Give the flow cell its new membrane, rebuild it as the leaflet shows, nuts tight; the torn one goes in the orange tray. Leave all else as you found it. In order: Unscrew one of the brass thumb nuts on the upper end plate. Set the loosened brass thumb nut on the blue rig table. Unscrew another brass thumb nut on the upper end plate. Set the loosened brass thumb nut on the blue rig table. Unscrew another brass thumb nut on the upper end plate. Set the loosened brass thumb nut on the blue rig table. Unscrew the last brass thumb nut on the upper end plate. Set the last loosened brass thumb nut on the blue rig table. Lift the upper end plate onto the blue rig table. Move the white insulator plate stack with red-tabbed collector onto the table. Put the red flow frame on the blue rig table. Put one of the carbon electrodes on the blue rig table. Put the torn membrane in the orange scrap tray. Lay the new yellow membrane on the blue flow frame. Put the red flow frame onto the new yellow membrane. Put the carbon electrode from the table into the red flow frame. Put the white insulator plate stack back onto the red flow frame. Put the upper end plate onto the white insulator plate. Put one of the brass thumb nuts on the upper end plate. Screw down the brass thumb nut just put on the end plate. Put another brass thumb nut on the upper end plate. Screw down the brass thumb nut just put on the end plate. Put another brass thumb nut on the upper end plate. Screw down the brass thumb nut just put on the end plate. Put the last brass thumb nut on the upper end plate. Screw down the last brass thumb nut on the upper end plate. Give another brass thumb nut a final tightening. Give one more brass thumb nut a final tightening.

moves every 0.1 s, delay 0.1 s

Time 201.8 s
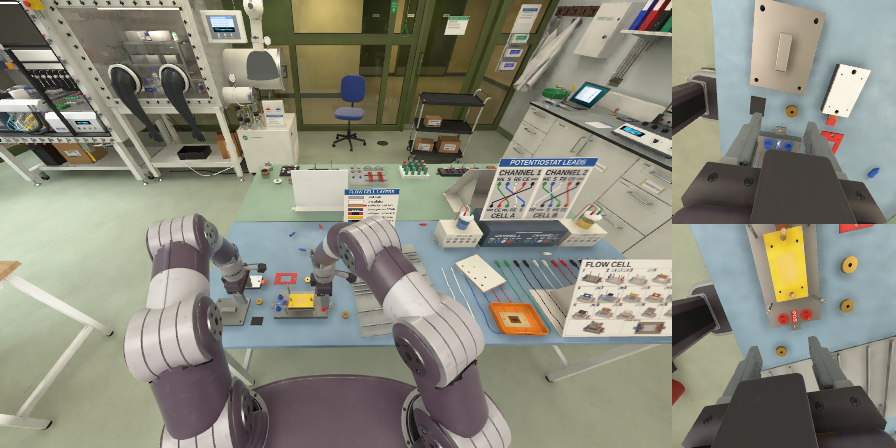C544 R494686346499600500498500600065e517573309 L421692353500600499499501600058e433578316

R551493486 L533516539
R551493486 L533516539502500499504
R552493486 L533516539
R552494486 L531516537
R551494486 L525516529
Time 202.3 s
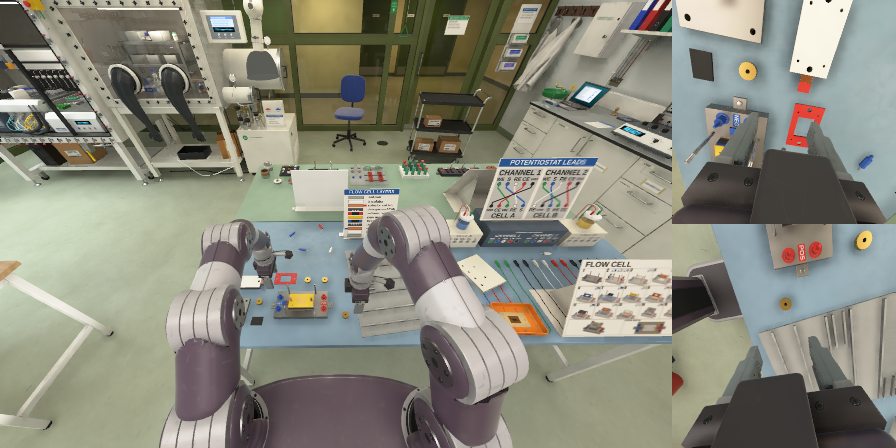C544 R522683339499600500498500600065e533564306 L438702375500600499499501600066e444594327

R551493485 L518515520
R550493485 L509508510
R550493486 L502502502
R551493486
R551493485 L500499499
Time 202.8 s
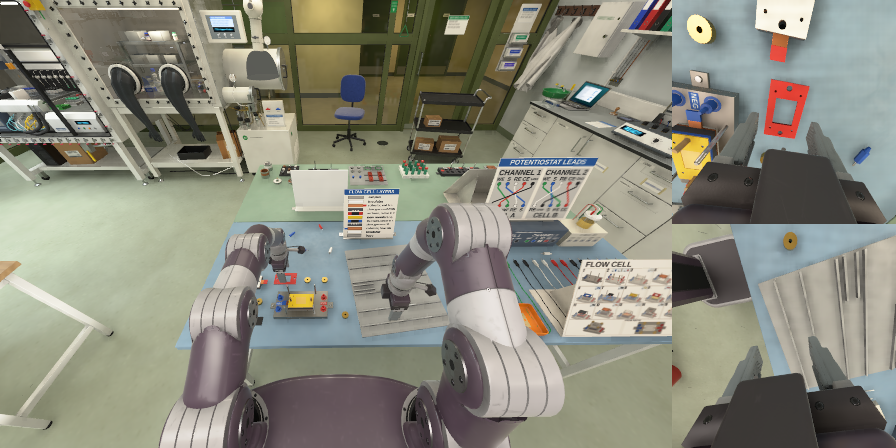C544 R549679332498600500498500600065e549558301 L446708384500600500499500600066e449605331

R550494486
R549495487
R540498488
R529502491
R516503495
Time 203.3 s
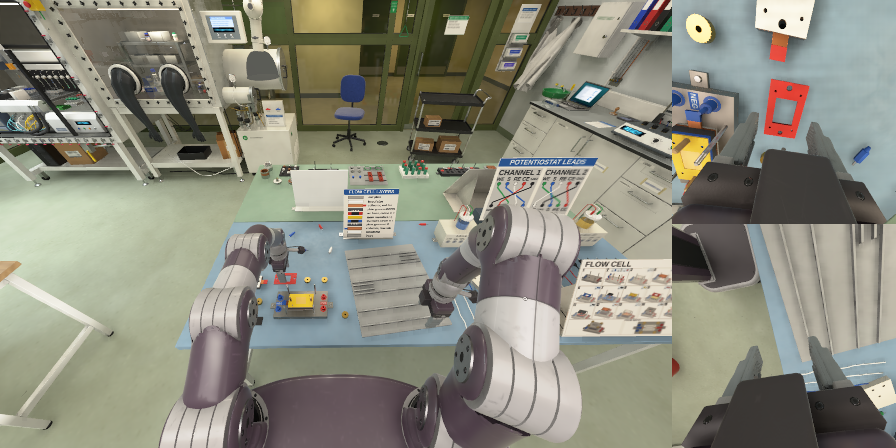C544 R574677325498600500498500600065e564556296 L446708385500600500499500600066e448605331

hold
hold
hold
R500499499500500499500
hold
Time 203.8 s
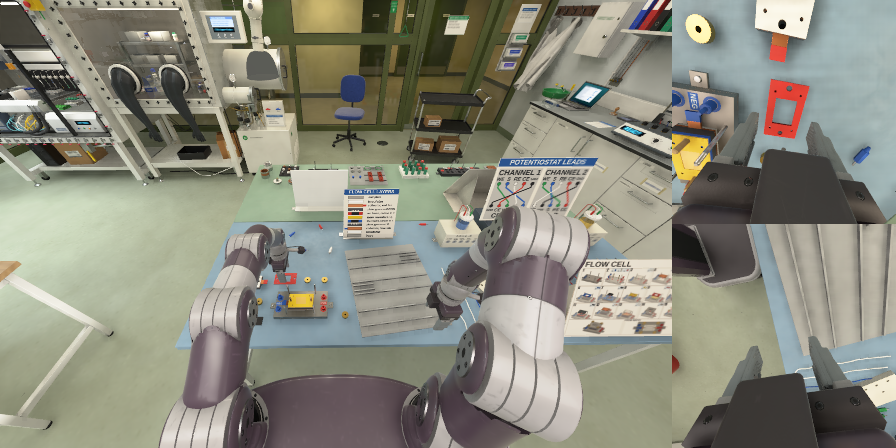C544 R578678324499600500498500600065e566557296 L446708385500600500499500600066e448605331

L499499499
hold
hold
hold
L499510499
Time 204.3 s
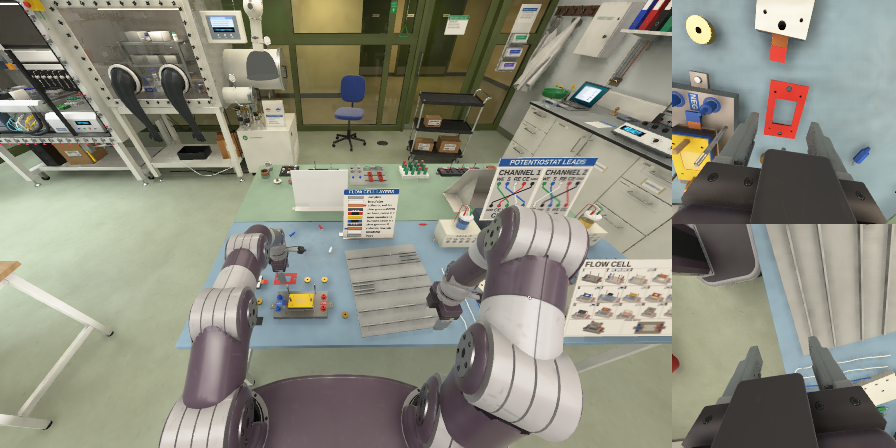C544 R578678324500600500498500600065e566557296 L446708385500600500499500600066e448605331

L499520499
L500520500
L500516500
L500509499
hold
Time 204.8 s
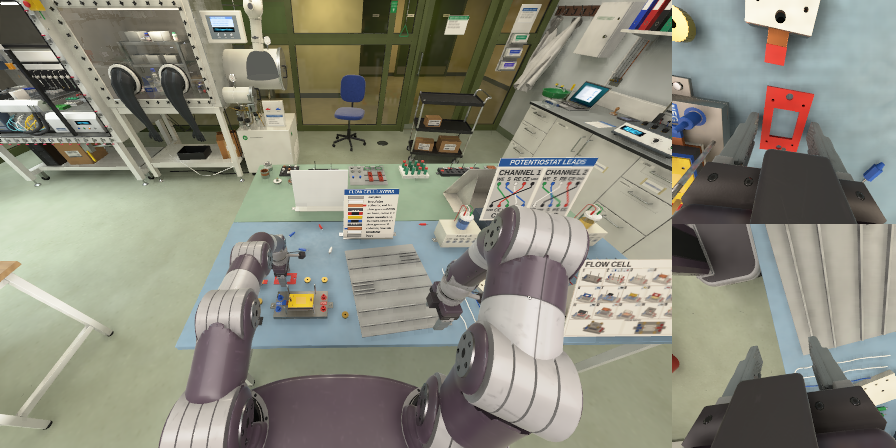C544 R578678324500600500498500600065e566557296 L446717385500600500499500600066e448613332

hold
hold
L499500499500500500486
hold
hold
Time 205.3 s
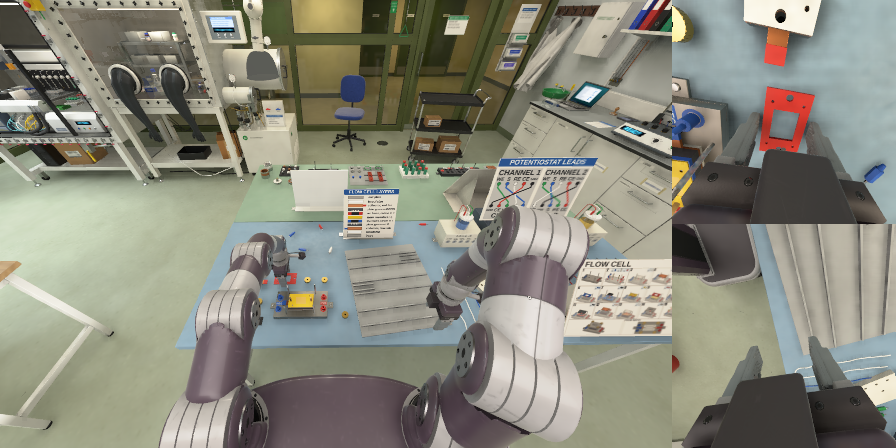C544 R578678324500600500498500600065e566557296 L445718385500600500499500600055e448614332

L500499498
hold
L500499499
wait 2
L500493499
L500486499
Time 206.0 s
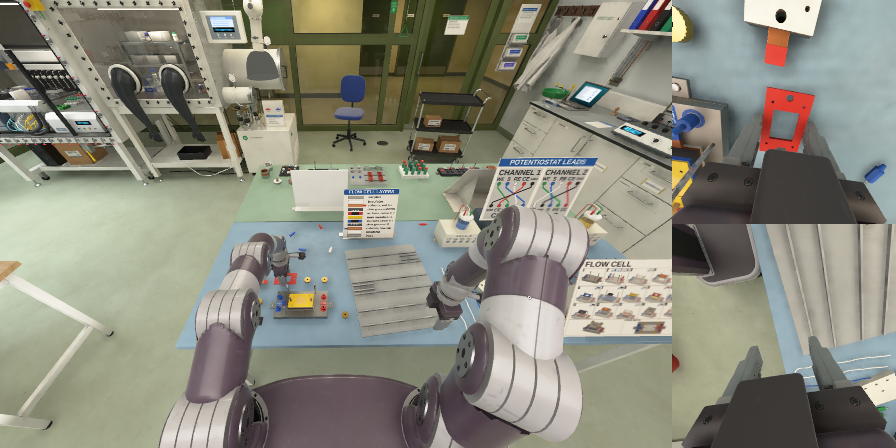C544 R578678324500600500498500600065e566557296 L445718385500600500499500600055e448614332

L500482499
L500479498
L500471499
L500462499
L502458495
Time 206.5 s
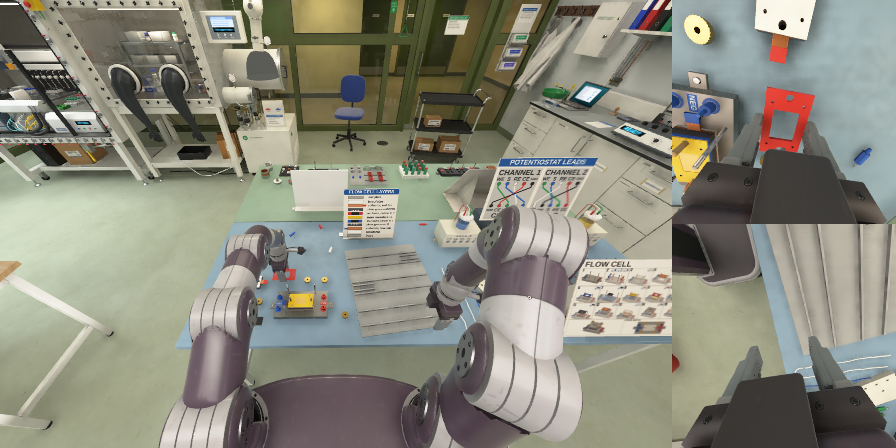C544 R578678324500600500498500600065e566557296 L446707385500600501499499600055e448604331

L505460490
L514473478
L522489467
L526496463
L527498461
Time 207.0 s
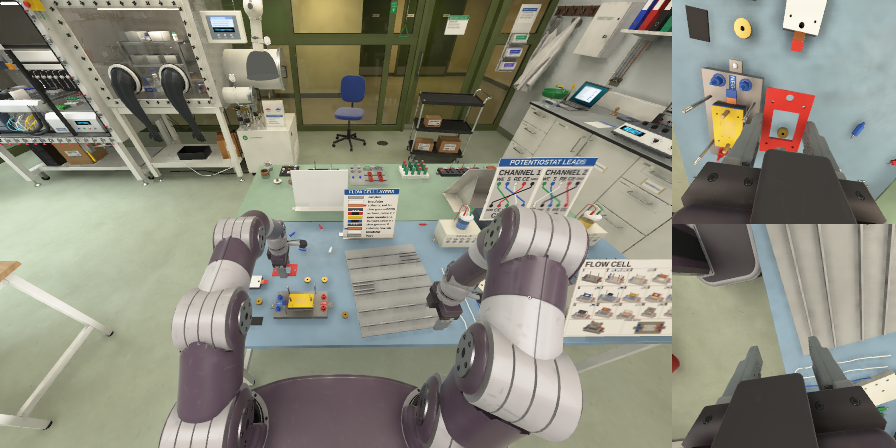C544 R578678324500600500498500600065e566557296 L451691376500600501499499600055e452585325

L526499461
L525500462
L521506469
L516513476
L508516486
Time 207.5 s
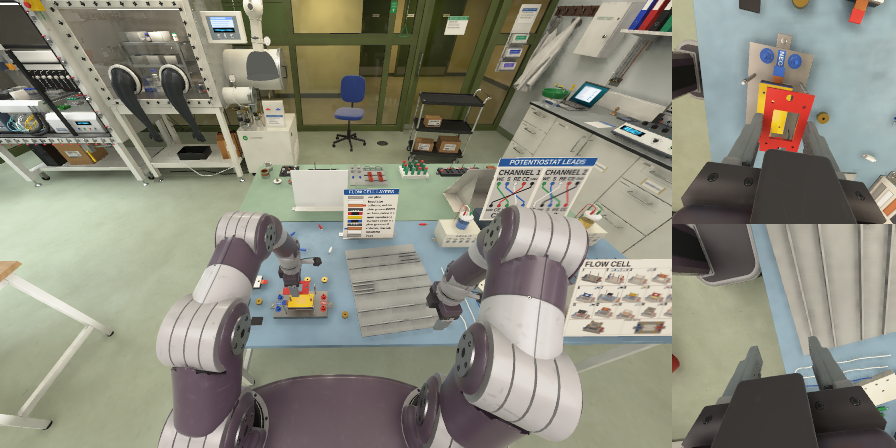C544 R578678325500600500498500600065e566557297 L465692357500600501499499600055e460576318

L502515495
L500512499
L499508499
R499499498 L499504498
hold
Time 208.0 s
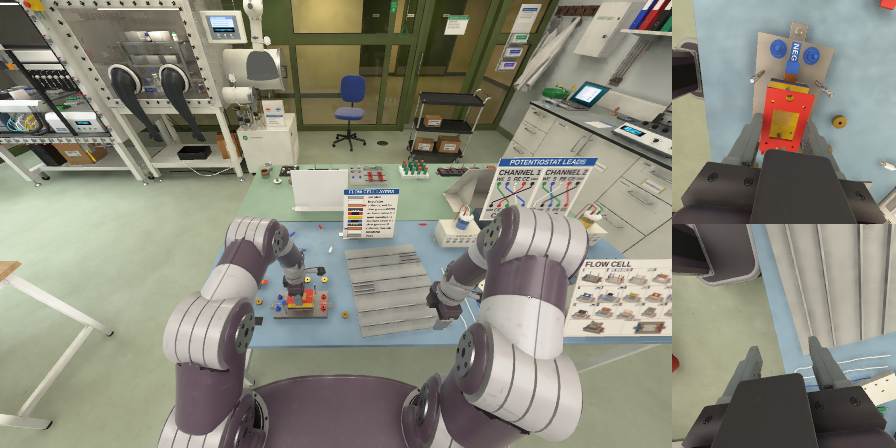C544 R578678325500600500498500600065e566557296 L467699353500600500499500600055e462581319

hold
hold
hold
L500500499
L500501499
L500503499
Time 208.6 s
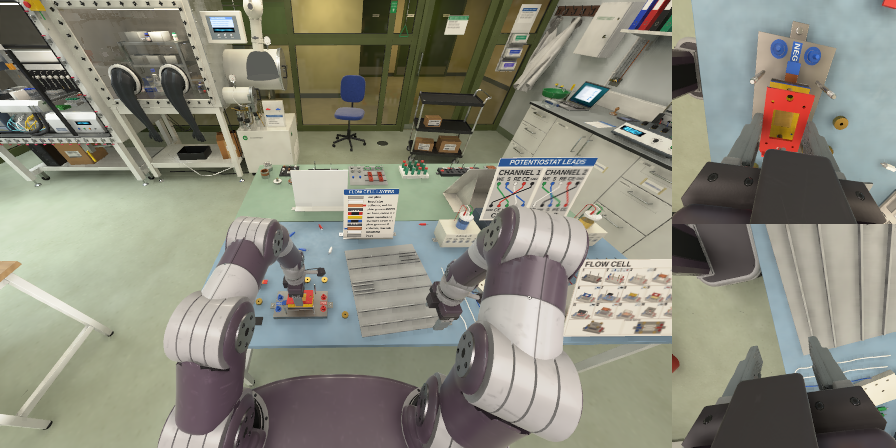C544 R578678324500600500498500600065e566557296 L467700353500600500499500600055e462581319

L500504499
L500504499
L499504499
L499504499
L500504499
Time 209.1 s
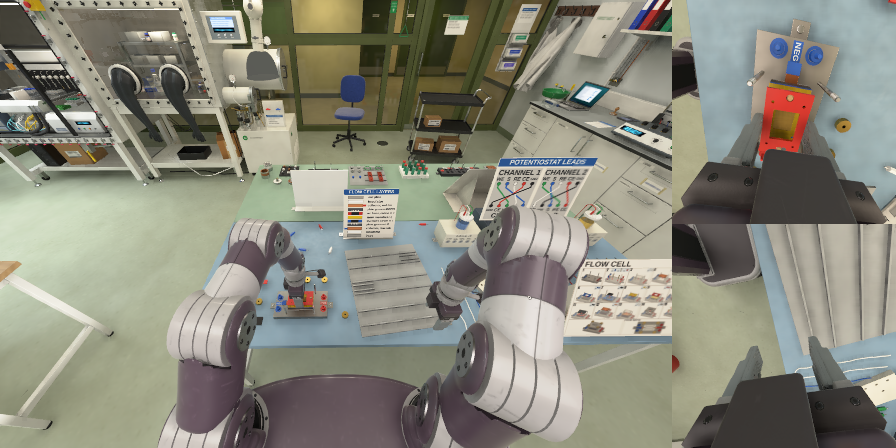C544 R578678324500600500498500600065e566557296 L467703353500600500499500600055e462583320

L500504499
L499505499
L499505499
L499504499
L500504499
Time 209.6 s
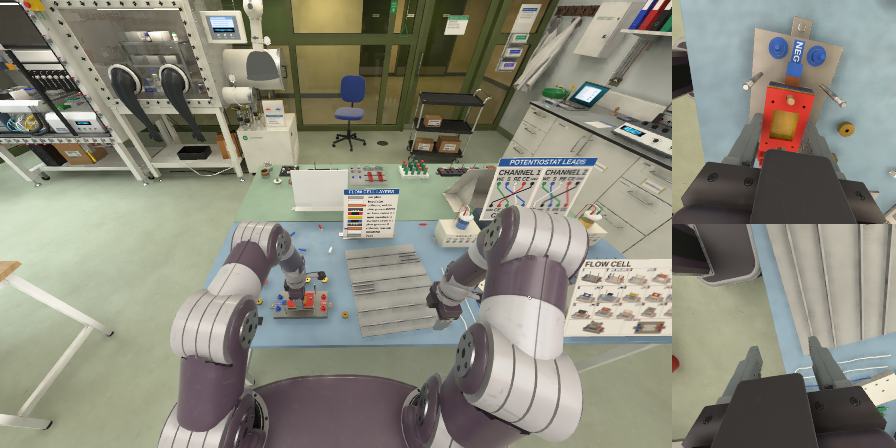C544 R578678324500600500498500600065e566557296 L467706353500600500499500600055e462586321

L500503499
L499502499
L499499499
hold
hold
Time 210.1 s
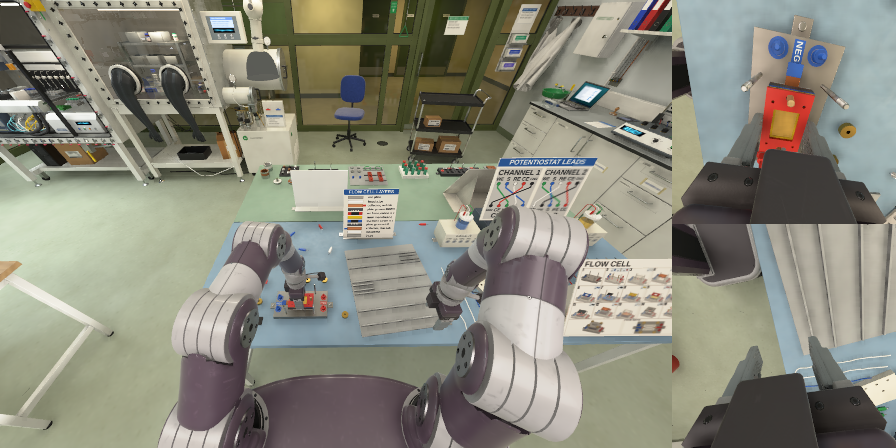C544 R578678325500600500498500600065e566557297 L467706353500600500499500600055e462587322

hold
hold
hold
L500499499500500500509
hold
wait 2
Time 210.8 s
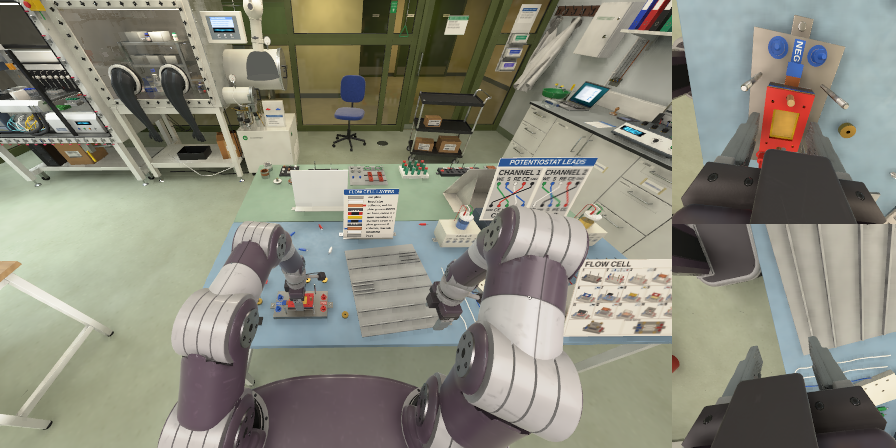C544 R578678324500600500498500600065e566557296 L467706353500600500499500600064e462587322

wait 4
L499489499
L499478499
L500473499
L498473498500501500497
L488475495
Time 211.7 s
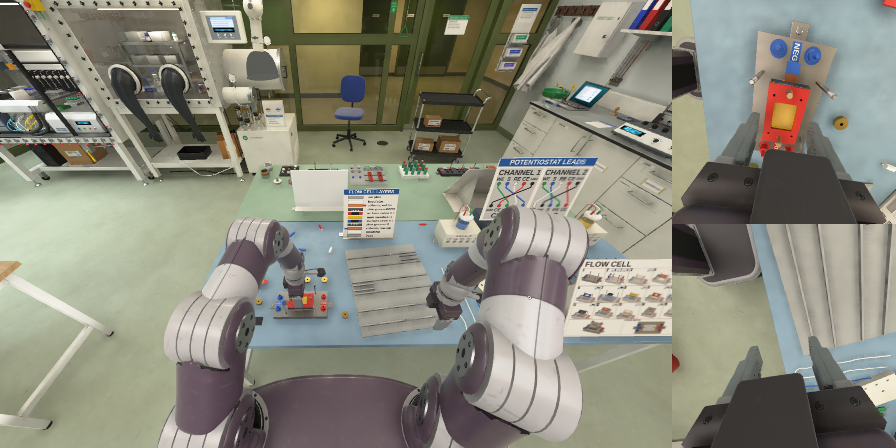C544 R578678324500600500498500600065e566557296 L467699353500600500499500600064e462580319

L476480491499500500496
L466490487
L459498484500500500495
L457503483
L457505483499500501496
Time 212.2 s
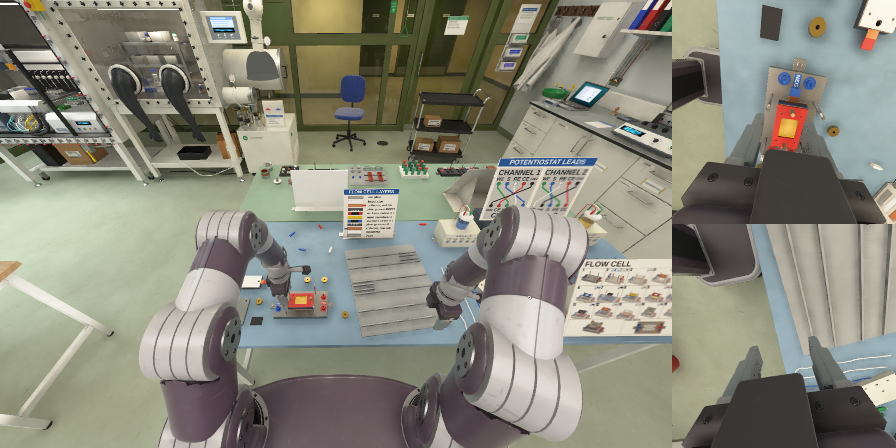C544 R578678325500600500498500600065e566557296 L453691348500600500500500600052e453572314

L458511484
L461518485500500501497
L465524487
L470528488
L479526490
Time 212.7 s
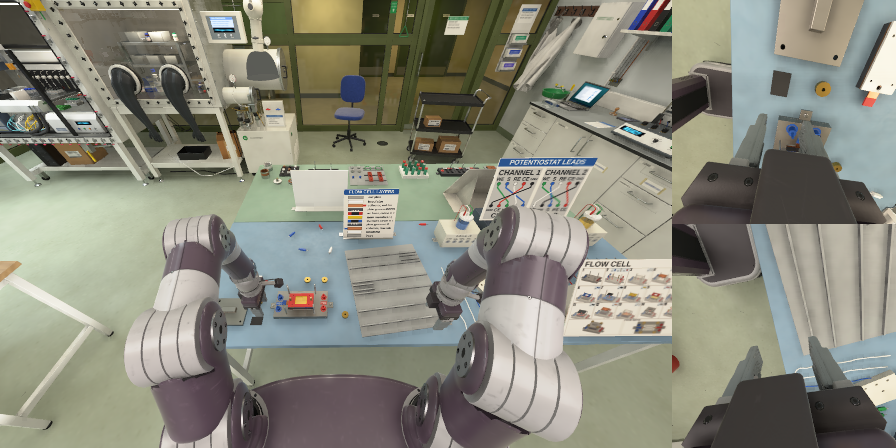C544 R578678325500600500498500600065e566557297 L432699341500600500500500600045e438577314

L486521494
L493512497
hold
hold
hold
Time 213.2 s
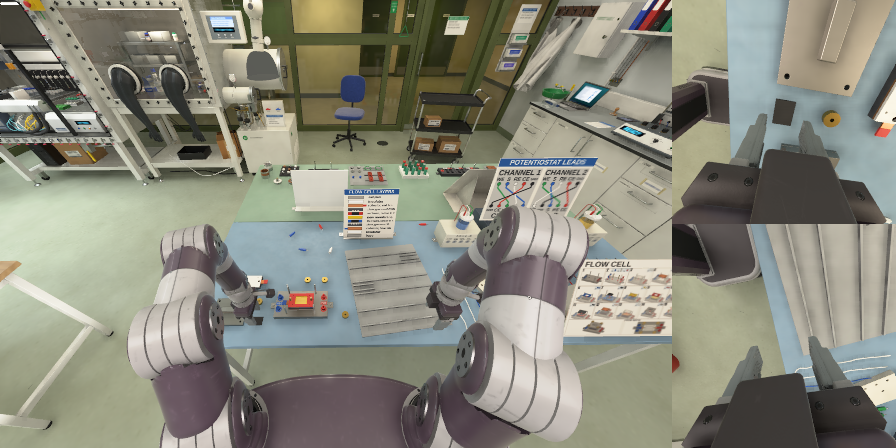C544 R578678325500600500498500600065e566557296 L425708338500600500500500600045e433584316

L500511499
L500521499
L499521500
L499516499
L500509498
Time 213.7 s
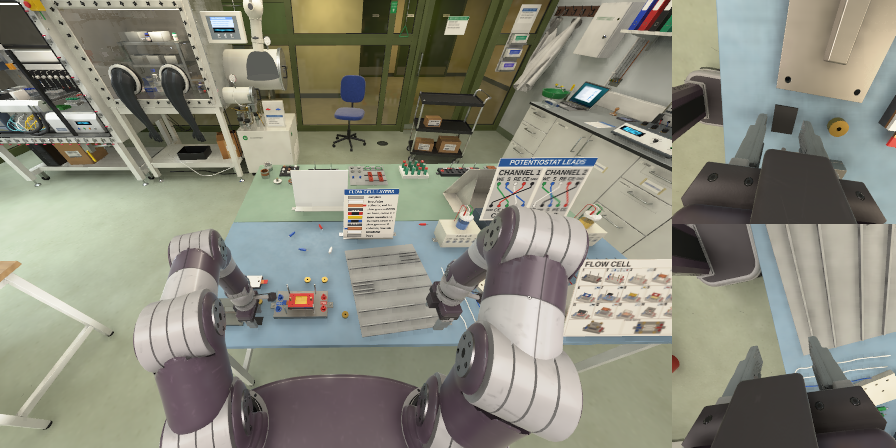C544 R578678325500600500498500600065e566557296 L425715338500600500500500600045e432590318

hold
hold
hold
L500499500
L500499500500500500483
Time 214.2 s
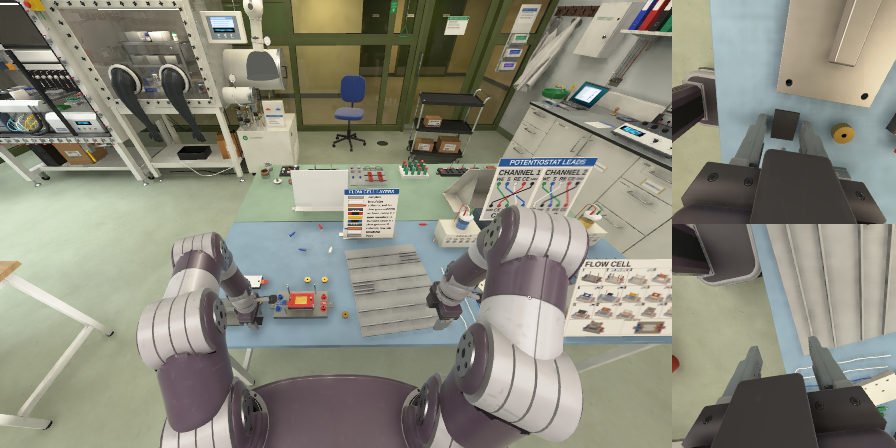C544 R578678325500600500498500600065e566557297 L425717338500600500500500600045e431593319

hold
hold
hold
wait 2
L500486499
L502472500
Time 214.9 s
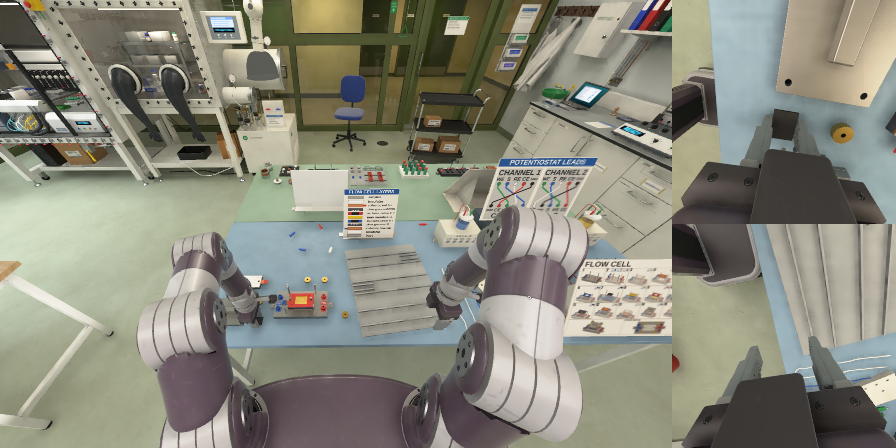C544 R578678325500600500498500600065e566557296 L425717338500600500500500600031e432593319

L509463502
L518460506
L529462510
L537467513
L543475516
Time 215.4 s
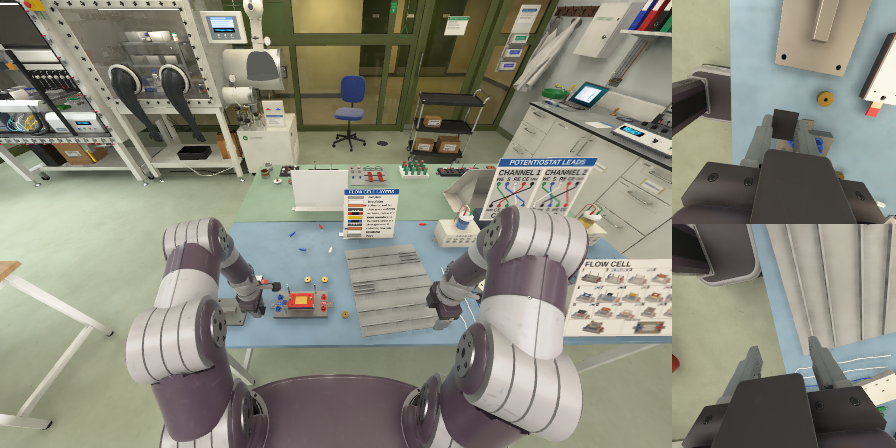C544 R578678325500600500498500600065e566557297 L433699341499600500500500600031e439577314

L547484517
L550490518
L549497517500500498500
L542505515
L533514511
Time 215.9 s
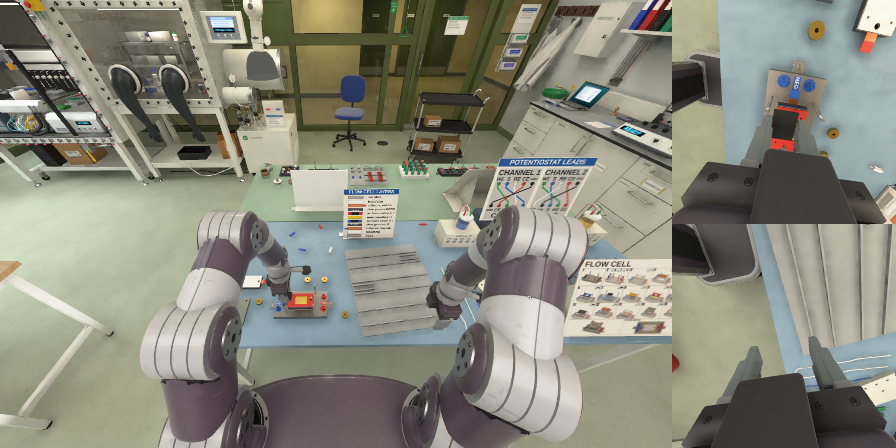C544 R578678325500600500498500600065e566557297 L458691350499600500500500600031e456573315

L518519506
L506522502
L500520500
L499516499
L500508499
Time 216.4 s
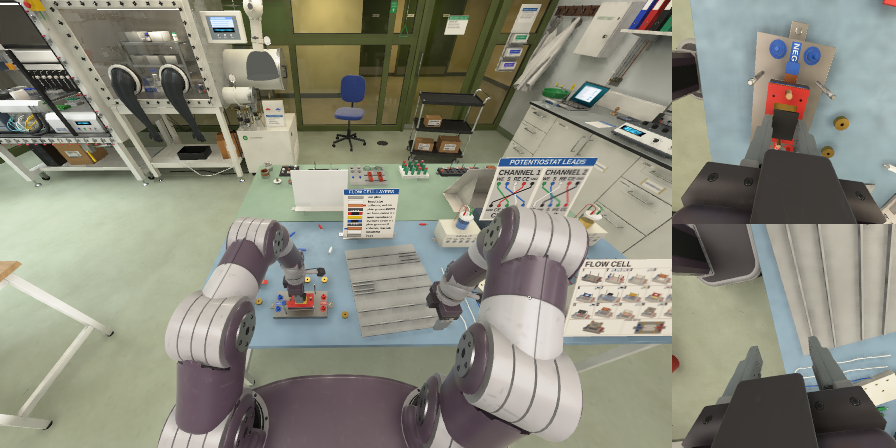C544 R578678324500600500498500600065e566557296 L467701354500600499500501600031e462583320

L500502499
hold
hold
L499500498
L499501498
L500502498
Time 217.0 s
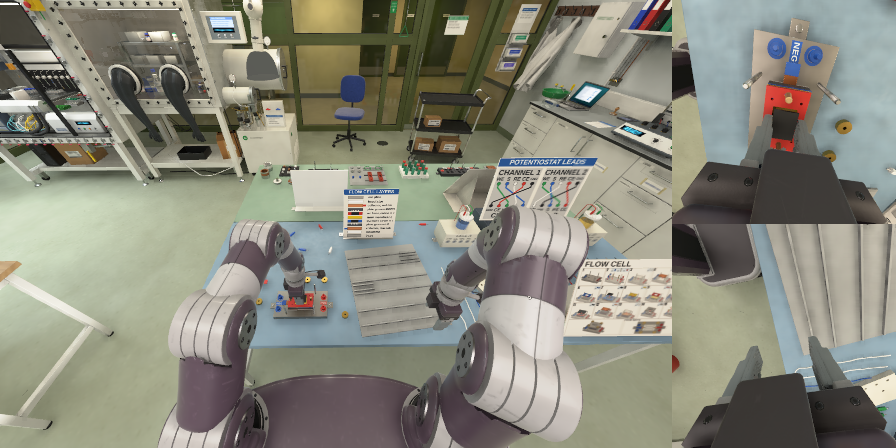C544 R578678324500600500498500600065e566557296 L467704354500600500500500600031e462585321

L500502498
L500502499
L499502499
L499502499
L500502500
